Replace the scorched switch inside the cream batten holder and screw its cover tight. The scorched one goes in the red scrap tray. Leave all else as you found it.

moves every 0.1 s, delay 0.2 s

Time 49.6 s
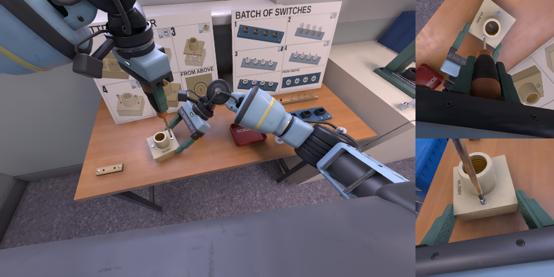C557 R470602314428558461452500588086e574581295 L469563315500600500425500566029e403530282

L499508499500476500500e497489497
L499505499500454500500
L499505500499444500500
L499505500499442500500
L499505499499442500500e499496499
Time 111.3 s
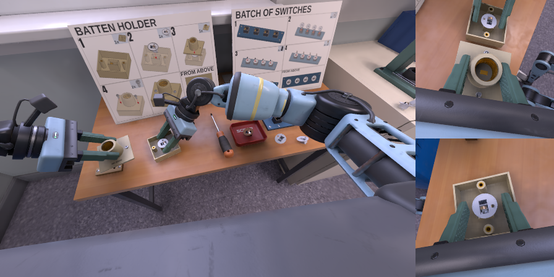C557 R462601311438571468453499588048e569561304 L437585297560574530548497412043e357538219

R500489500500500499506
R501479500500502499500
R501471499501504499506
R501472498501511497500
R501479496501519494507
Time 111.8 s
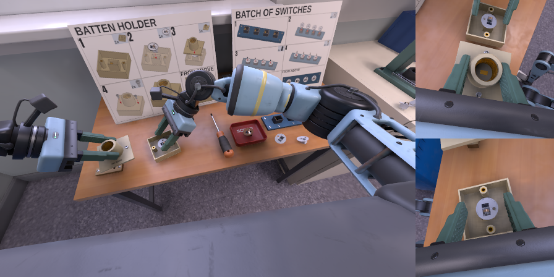C557 R463593311438572470456499590060e570557305 L437585297560574530548497412043e357538219

R503489495501525493500
R504494494502528494500
R504497493502529496506e504482501
R504497493502529497500e499501500
R504496494502531499507e494513500
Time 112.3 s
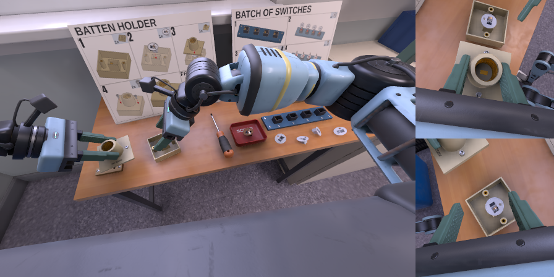C557 R464586308439579501499499600073e575543306 L437585297560574530548497412043e357538219

R504495495502533501500e488511500
R504494494503534503506
R504493493504534505500
R505495493504533507506
R506495494505532508500
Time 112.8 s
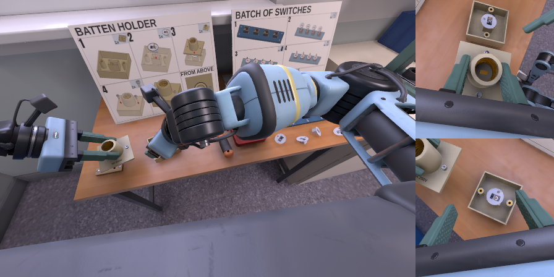C557 R467584304449576540556495582086e567548306 L437586297560574530548497412043e357538219

R505498495506529509503e470508498
R503506498505522508500e475506497
R501513501503514505500e483501498
R499515503501507502500e491493500
R498512503e496489501
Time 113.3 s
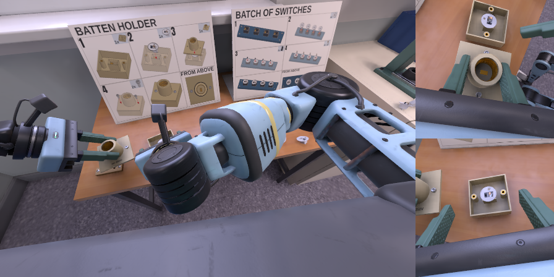C557 R469584302462565566586499550095e556552305 L437585297560574530548497412043e357538219

R499507502
R500502500500500500500
hold
R500500500
R500502500
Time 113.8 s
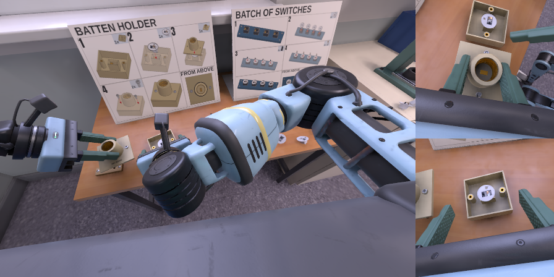C557 R468588303464564568588500547095e553549305 L437585297560574530548497412043e357538219

R500506500
R500513500 L502500502
R500521500 L507501506
R500526499 L514503512
R500526499 L525506518
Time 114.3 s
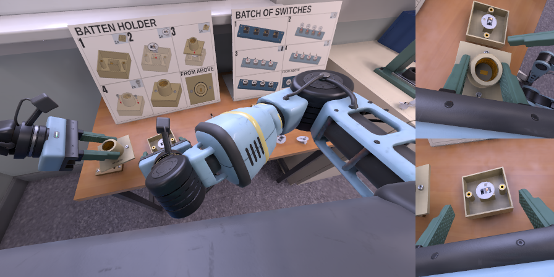C557 R468594303464564568588500547095e553553305 L438586298560574530548497412043e357538222

R500521499e499508498 L533508520
R501514500 L534509518
R500507500 L529508513
R500503500 L519506507
L510503503
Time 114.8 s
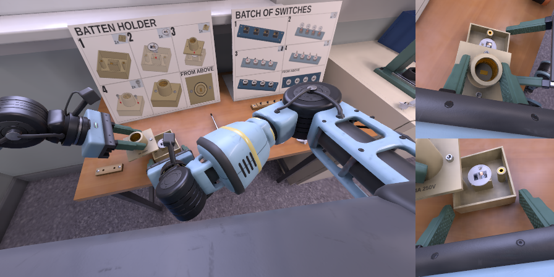C557 R468604303464564568588500547095e553557304 L453590307560574530548497412043e363538241

hold
hold
R500500500500500500482
L500500500
hold
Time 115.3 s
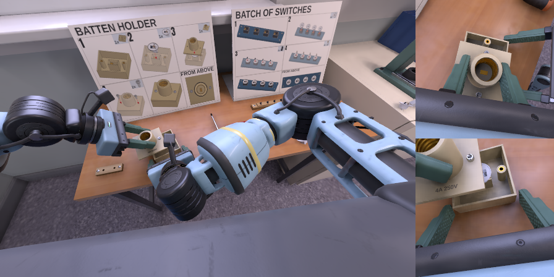C557 R468604303464564568588500547095e553558304 L456591308560574531548497412043e364539243

hold
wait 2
R500500500500500500490 L506501503500499500500
L513502506e508496515
L516503507500499500500
L516503507
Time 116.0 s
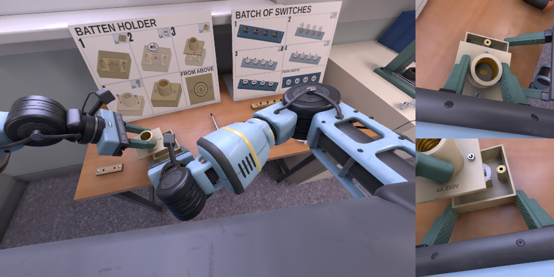C557 R468604303464564568588500547085e553558304 L458591309560574531549497413043e366538247

L511504505
L506504503
L502504501
L501504500
L500504499
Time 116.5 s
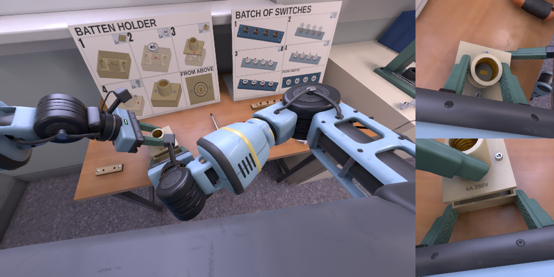C557 R468604303464564568588500547085e553558304 L464593311559574531550497413043e368538252

L500503499
L500502500
L500502500
L500502500
L500502499
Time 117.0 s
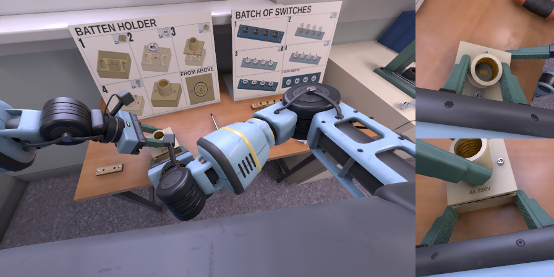C557 R468604303464564568588500547085e553558304 L464595311559574531550497413043e369539252

hold
L500502500
L500503500
L500505500
hold
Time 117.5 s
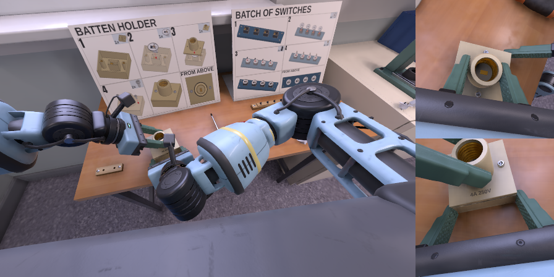C557 R468604303464564568588500547085e553558304 L464596311559574531550497413043e369540252

hold
hold
L500500500
hold
hold
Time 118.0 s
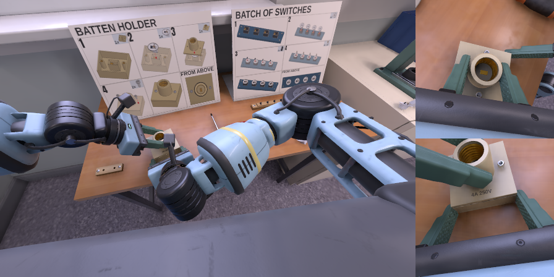C557 R468604303464564568588500547085e553558304 L464597311560573532550497413043e369540252

hold
R500500500500500500510 L500500500500500500521
hold
hold
hold
